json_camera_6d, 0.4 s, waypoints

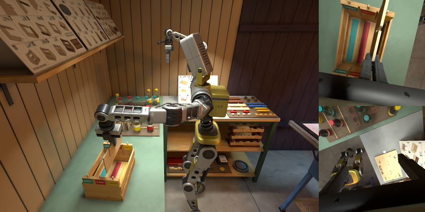R 74 -385 1462, 0 89 45, 14 -45 88, 110. L -230 186 876, 3 75 66, 99 5 -10, 5. Base. Camera 826, 0 -89 -45
{"right": {"position": [0.074, -0.385, 1.462], "rotation": [-0.991, -0.059, 0.124, 0.137, -0.449, 0.883], "gripper": 0.110}, "left": {"position": [-0.230, 0.186, 0.876], "rotation": [0.102, -0.655, 0.749, 0.994, 0.046, -0.096], "gripper": 0.005}, "base": [0.000, 0.000, 0.000]}

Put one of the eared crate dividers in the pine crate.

{"right": {"position": [0.075, -0.385, 1.462], "rotation": [-0.991, -0.060, 0.124, 0.137, -0.449, 0.883], "gripper": 0.110}, "left": {"position": [-0.234, 0.253, 0.919], "rotation": [0.102, -0.655, 0.749, 0.994, 0.046, -0.095], "gripper": 0.000}, "base": [0.000, 0.000, 0.000]}
